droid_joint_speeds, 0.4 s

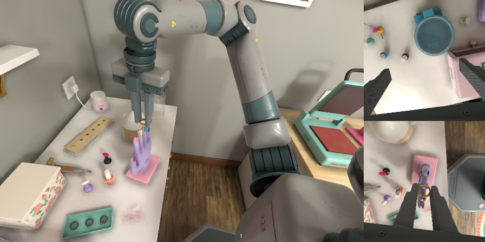R joints 149 43 -120 110 -48 91 153, 471 -244 255, 0 0 -100, -99 13 0, 22. L joints 136 43 -119 76 -60 103 -153, 614 389 269, 0 0 -100, 0 -100 0, 128. Torso joints 456. Base. Camera 326 99 593, 7 -74 -67, -97 -20 12

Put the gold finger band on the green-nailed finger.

[-0.08, 0.04, -0.04, 0.15, -0.10, -0.14, 0.07, 1.00, 0.00, 0.00, 0.00, 0.00, 0.00, 0.00, 0.00, 0.00, 0.000, 0.000, 0.000, 0.000]
